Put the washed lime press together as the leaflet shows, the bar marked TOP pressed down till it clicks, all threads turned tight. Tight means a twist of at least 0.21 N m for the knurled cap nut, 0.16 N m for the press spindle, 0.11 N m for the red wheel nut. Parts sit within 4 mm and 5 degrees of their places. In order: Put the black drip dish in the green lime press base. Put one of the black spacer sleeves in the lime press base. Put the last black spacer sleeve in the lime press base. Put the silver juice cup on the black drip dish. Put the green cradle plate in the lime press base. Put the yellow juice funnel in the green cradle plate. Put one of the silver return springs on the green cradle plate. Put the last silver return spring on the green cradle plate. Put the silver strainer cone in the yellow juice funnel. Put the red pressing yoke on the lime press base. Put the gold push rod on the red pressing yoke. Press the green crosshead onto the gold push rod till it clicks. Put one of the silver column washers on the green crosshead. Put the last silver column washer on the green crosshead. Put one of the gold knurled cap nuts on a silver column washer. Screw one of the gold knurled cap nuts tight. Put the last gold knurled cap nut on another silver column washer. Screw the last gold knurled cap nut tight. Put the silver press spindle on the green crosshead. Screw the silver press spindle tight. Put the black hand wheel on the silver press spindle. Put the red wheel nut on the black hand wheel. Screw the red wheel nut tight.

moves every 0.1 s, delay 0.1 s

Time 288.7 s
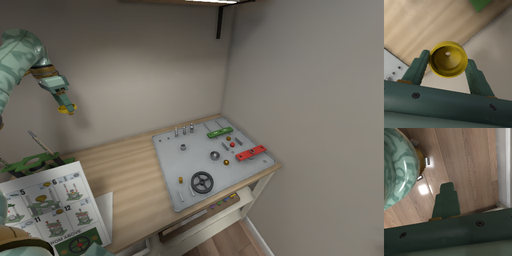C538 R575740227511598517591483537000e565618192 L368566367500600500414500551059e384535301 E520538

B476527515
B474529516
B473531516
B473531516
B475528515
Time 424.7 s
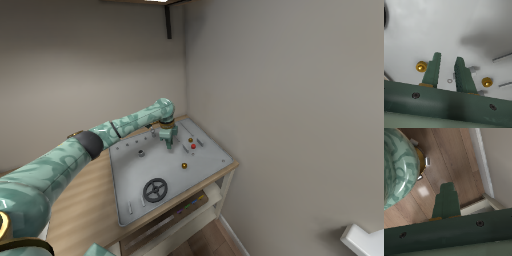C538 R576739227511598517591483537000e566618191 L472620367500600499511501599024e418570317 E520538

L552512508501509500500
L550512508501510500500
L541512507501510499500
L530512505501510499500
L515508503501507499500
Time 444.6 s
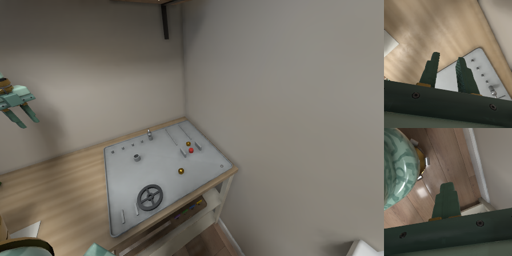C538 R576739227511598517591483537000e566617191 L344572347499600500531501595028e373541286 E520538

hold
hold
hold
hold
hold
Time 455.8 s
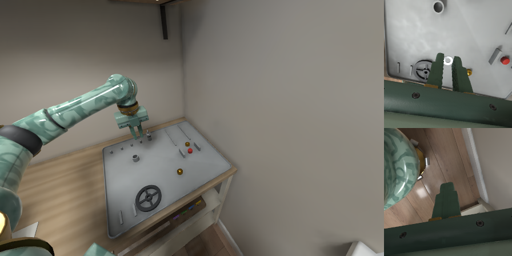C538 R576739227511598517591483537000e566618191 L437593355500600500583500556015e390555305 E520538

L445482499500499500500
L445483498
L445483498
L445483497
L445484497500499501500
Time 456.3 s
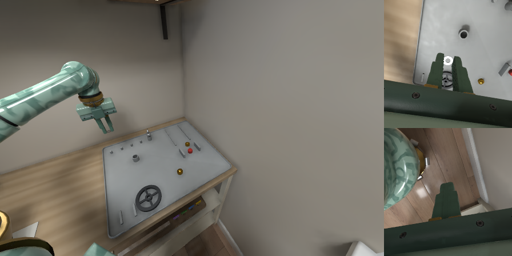C538 R576739227511598517591483537000e566618191 L408584354500600500582500557015e378547292 E520538

L445484497
L445484497
L445485496500499500500
L444486496
L444487495500499501500
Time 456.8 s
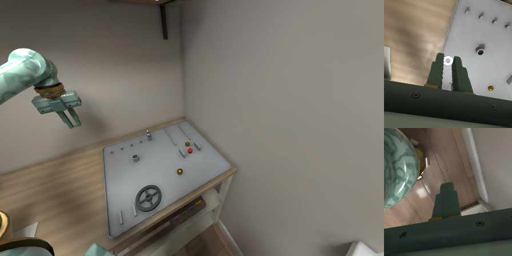C538 R576739227511598517591483537000e566618191 L379576351501600500581500558015e372541283 E520538

L444488495
L445490495
L452496495500499501500
L462501496
L478502498
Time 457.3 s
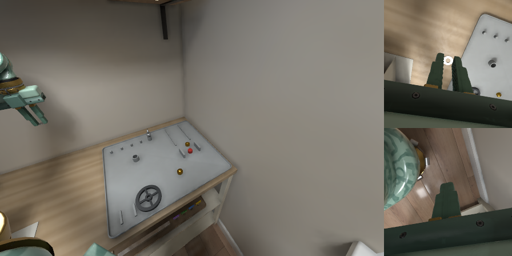C538 R576739227511598517591483537000e566618191 L352572348501600499581500559015e372540283 E520538

L493501500
hold
hold
hold
hold
B499501500
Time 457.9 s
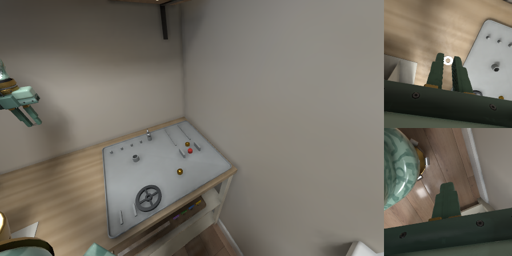C538 R576739227511598517591483537000e566618191 L348573348500600500581500559015e373541284 E520538

B497503501
B494506501
B491509502
B488512503
B484516504
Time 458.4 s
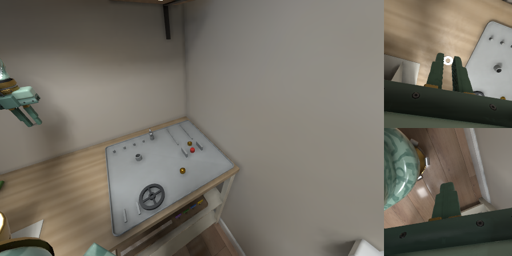C538 R576739227511598517591483537000e567617191 L348572348500600499581500559015e374541285 E520538

B481519504
B479521504
B477523505
B474526506
B472528506
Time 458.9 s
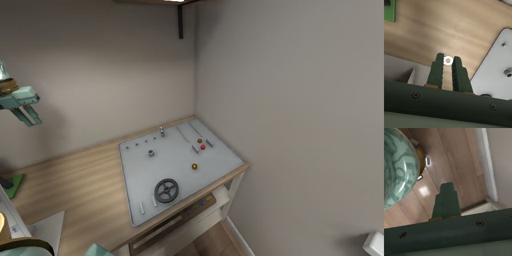C538 R576739227511598517591483537000e568617191 L348572348500600499581500559015e375541285 E520538

B470529507
B469531507
B468532507
B467533507
B466533508
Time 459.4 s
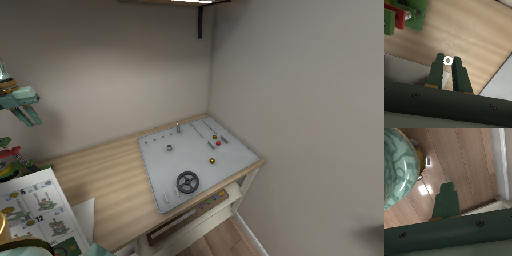C538 R576739227511598517591483537000e568617192 L348573348500600499581500559015e375541286 E520538

B467533508
B467533507
B467532507
B468531507
B470530507
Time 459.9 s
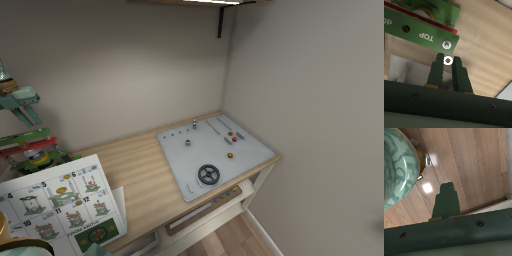C538 R576739227511598517591483537000e568617192 L348573348500600499581500559015e375541286 E520538

B471529506
B473527506
B476525506
B478522505
B480519504
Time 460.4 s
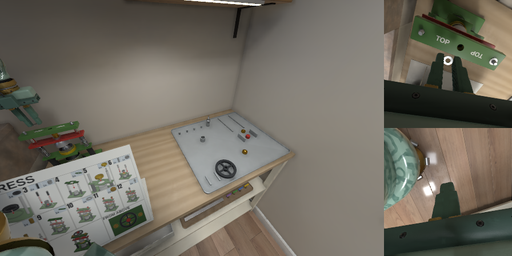C538 R576739227511598517591483537000e568618192 L348573348500600500581500559015e375541285 E520538

B483516504
B487514503
B490511502
B493507502
B496504501
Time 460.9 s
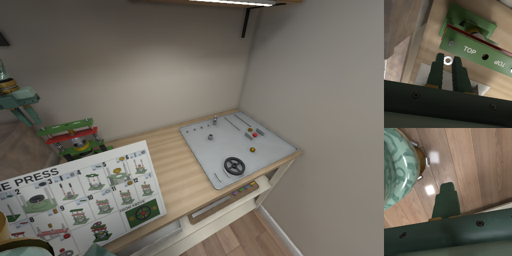C538 R576739227511598517591483537000e567617191 L348573348500600499581500559015e374541285 E520538

hold
hold
hold
L503505503
L505510506500501500500
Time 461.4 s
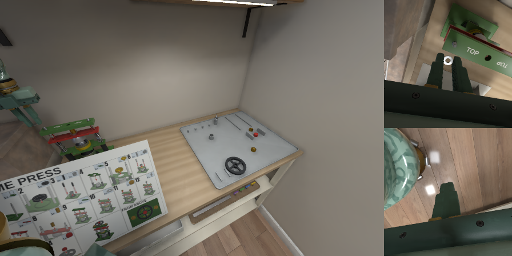C538 R576739227511598517591483537000e566617191 L348573348500600500580500559015e373541284 E520538

L504508506
hold
hold
hold
L500500500
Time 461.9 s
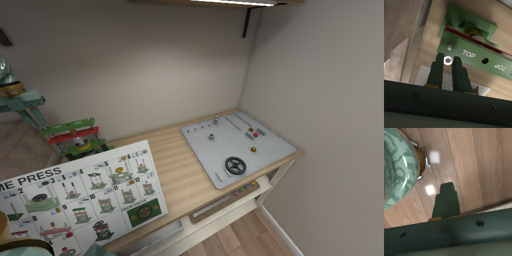C538 R576739227511598517591483537000e566618191 L350575350500600499581500559015e374542286 E520538

hold
L499501501
L498501502
L498502503501500500500
L498502504
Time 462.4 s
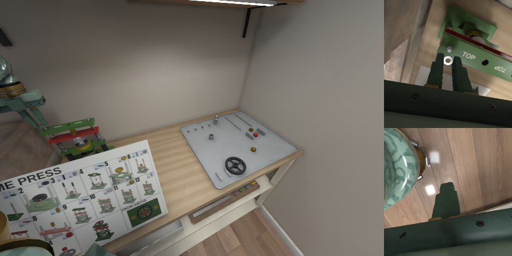C538 R576739227511598517591483537000e566618191 L349576351500600499581500559015e374542286 E520538

L497501503
L497501503
L498503503
L498504502
L499504501
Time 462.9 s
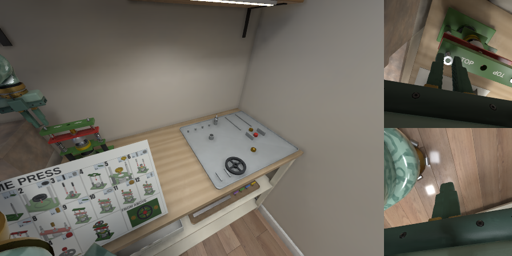C538 R576739227511598517591483537000e566618191 L348577352500600500581500558015e376543289 E520538

L499503500
L500503500
L500502500
L500502500
L500502500
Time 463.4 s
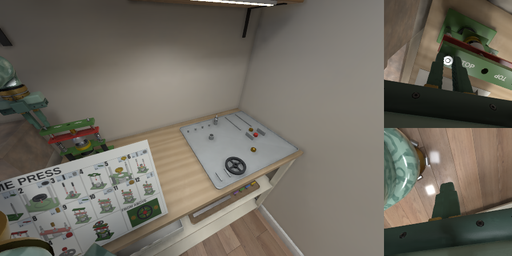C538 R576739227511598517591483537000e566618191 L348579353500600500581500559015e376543289 E520538

L500503499
L500504499
L500504500
L501504500
L501503500
